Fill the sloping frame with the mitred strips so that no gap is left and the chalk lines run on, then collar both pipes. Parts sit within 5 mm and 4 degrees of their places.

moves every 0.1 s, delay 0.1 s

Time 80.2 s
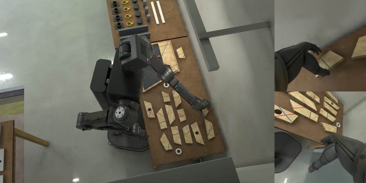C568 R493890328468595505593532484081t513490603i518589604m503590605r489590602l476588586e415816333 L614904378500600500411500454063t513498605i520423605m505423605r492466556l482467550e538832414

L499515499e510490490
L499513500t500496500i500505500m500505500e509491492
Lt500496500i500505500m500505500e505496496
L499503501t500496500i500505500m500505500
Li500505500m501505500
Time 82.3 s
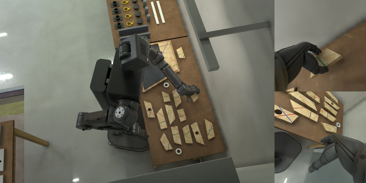C568 R493890328468595505593532484081t513490603i518589604m503590605r489590602l476588586e415816333 L593894405509600503408509462043t513490605i520434605m506434605r491465549l482466544e523840452

L449500566502507495500
L449501566502507495500r500499499l500499499e461464568
L449500566502507494500e465456564
L449500566502507494500e470450558
L451500564502507494500e475447550
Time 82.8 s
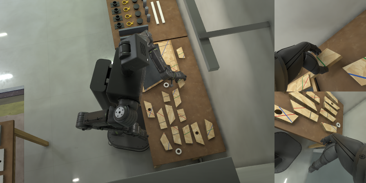C568 R493890328468595505593532484081t513490603i518589604m503590605r489590602l476588586e415816333 L571894434518598505406519472043t513490605i520434605m506434605r492464547l482465543e505828482

L454500560502506495500
L459501554502506496500
L466505543501505497500
L475509532501503498500
L484512520501502498500
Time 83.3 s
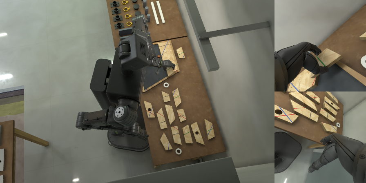C568 R493890328468595505593532484081t513490603i518589604m503590605r489590602l476588586e415816333 L552895458526596504405526481043t513490605i520434605m506434605r492464547l482465543e496807499

L492512510
L496508503
hold
hold
hold
hold
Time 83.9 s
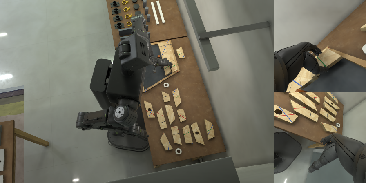C568 R493890328468595505593532484081t513490603i518589604m503590605r489590602l476588586e415816333 L549899462527596505406528483043t513490605i520434605m506434605r492464547l482465543e494806500

hold
L501500499
L502500498
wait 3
L500499499
hold
hold
L501499500499500501500
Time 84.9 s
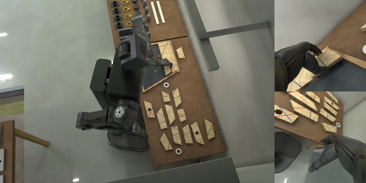C568 R493890328468595505593532484081t513490603i518589604m503590605r489590602l476588586e415816333 L550899462527596505406528483043t513490605i520434605m506434605r492464547l482465543e494806500

L502500501498500502500
L502501501
L501503500
L500510499
L500517499
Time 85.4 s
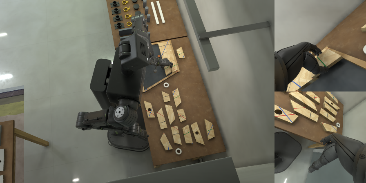C568 R493890328468595505593532484081t513490603i518589604m503590605r489590602l476588586e415816333 L550900462526597503405526482043t513490605i520434605m506434605r492464547l482465543e495806500

L504515500
L507509501
L507503500
hold
L502500500500500500500t502463489i499519496m498519495
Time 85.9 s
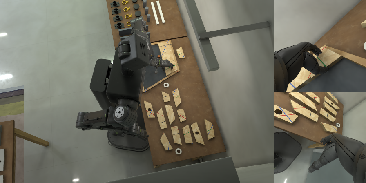C568 R493890328468595505593532484081t513490603i518589604m503590605r489590602l476588586e415816333 L552904462526597503405526482043t513490605i520434605m506434605r492464547l482465543e494810498

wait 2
L502500500t502471493i500514497m500514496
Lt500490499i500505499m500505499
L503501500t500501500i500499500m500499500
L503501500i499498500m500498500
L503500500t500501500i500497500m500497500
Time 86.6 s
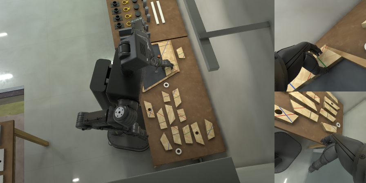C568 R492890328468595505593532484081t513490603i518589604m503590605r489590602l476588586e415816333 L552904463526597503405526482047t513493604i520434605m505434605r492464547l482465543e494810498

Li500497500m500497500
Lt500504500i500494500m500495500r500501501l500501501
Lt500504500i500493500m500494500r500501504l500500502
L501500499t500502500i500496500r500501503l500501503
Lt500499500r500501506l501503504
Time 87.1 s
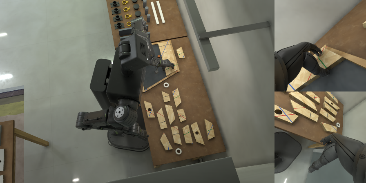C568 R493890328468595505593532484081t513490603i518589604m503590605r489590602l476588586e415816333 L553904463526597503405526482059t513498604i520426605m505427606r492465549l481465544e494810498

Lt500498500l501502504
Lt500498500l500500503
Lt500498500r500500502l500500502
hold
hold
Ll500500501
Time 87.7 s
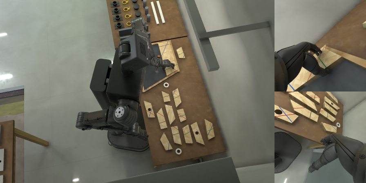C568 R493890328468595505593532484081t513490603i518589604m503590605r489590602l476588586e415816333 L553905463526597503405526482058t513496604i520426605m505426605r492466555l482467549e494810498

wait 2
L500491496500505502500t500502500i500497500m500497500
L500483492499512505500
L499482485500523510500
L499487479501533514500
L498494473503541517500
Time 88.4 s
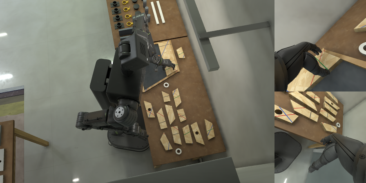C568 R493890328468595505593532484081t513490603i518589604m503590605r489590602l476588586e415816333 L552900458516599498401516504062t513498604i520423605m505423605r492466555l482467550e499802501

L498497469505546518500
L498498468506547517500
L498498467507546514500
L497498467507546511500
L497499466508547509500
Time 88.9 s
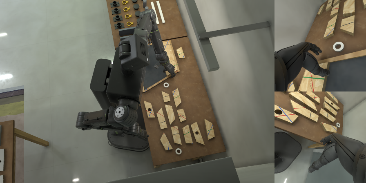C568 R493890328468595505593532484081t513490603i518589604m503590605r489590602l476588586e415816333 L551899445493600506425491566062t513498604i520423605m505423605r492466555l482467550e514797501

L496499466508549507500e556494480
L495499465508550505500e560493474
L495499466507551502500
L495499467505551501500e553495467
L494499468503551500500e542501468
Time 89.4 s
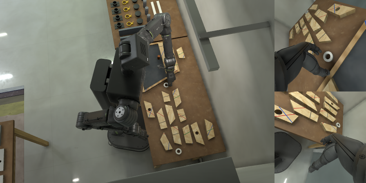C568 R493890328468595505593532484081t513490603i518589604m503590605r489590602l476588586e415816333 L549899432496598520483479596062t513498604i520423605m505423605r492466555l482467550e533795494

L494499467500551500500e534505469
L493499467497551501500e526511470
L494499467495551503500e523513469
L494499468493551505500e522514466
L495499467493550506500e523514462
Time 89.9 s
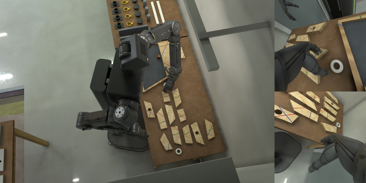C568 R493890328468595505593532484081t513490603i518589604m503590605r489590602l476588586e415816333 L547899419510598516555482582062t513498604i520423605m505423605r492466555l482467550e547798481

L495499469493548507500e522514459
L496499471494544508500e519514458
L497502476495537508500e515514460
L498507481497529507500
L498510487498520505500
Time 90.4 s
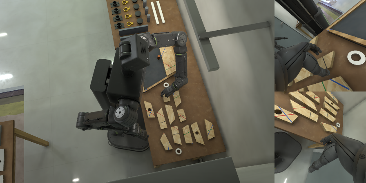C568 R493890328468595505593532484081t513490603i518589604m503590605r489590602l476588586e415816333 L546899406504600501595496531062t513498604i520423605m505423605r492466555l482467550e556804464

L498512493499512503500
L498510497
L499506499500502500500
hold
hold
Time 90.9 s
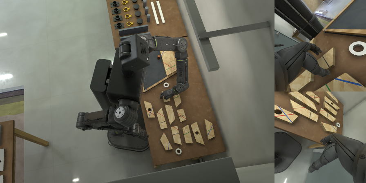C568 R493890328468595505593532484081t513490603i518589604m503590605r489590602l476588586e415816333 L545903403500600500599500517062t513498604i520423605m505423605r492466555l482467550e558809456

hold
hold
hold
L499500501
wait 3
L498506500t500496500i500504500m500503500
L498512500t500494500i500505500m500505500
